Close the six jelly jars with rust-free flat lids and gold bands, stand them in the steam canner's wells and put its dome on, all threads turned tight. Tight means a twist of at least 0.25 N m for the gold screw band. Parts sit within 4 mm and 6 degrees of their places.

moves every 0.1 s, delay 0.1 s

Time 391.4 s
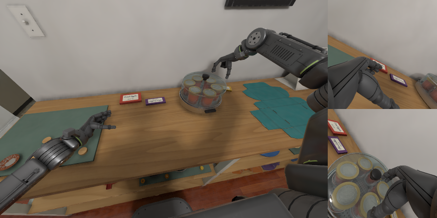C545 R576570390500600500450500586074t512496604i520583605m505583605r492534555l482533550e605538299 L442594328582529549551500414081t513511603i518411604m503410605r489410603l476412586e381590222 E489545

hold
hold
hold
hold
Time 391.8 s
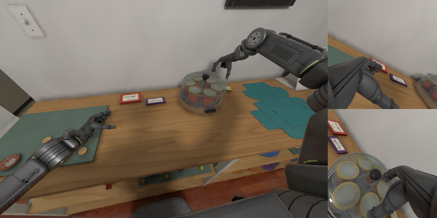C545 R576570390500600500450500586074t512496604i520583605m505583605r492534555l482533550e605538299 L442594328582529549551500414081t513511603i518411604m503410605r489410603l476412586e381590222 E489545

done
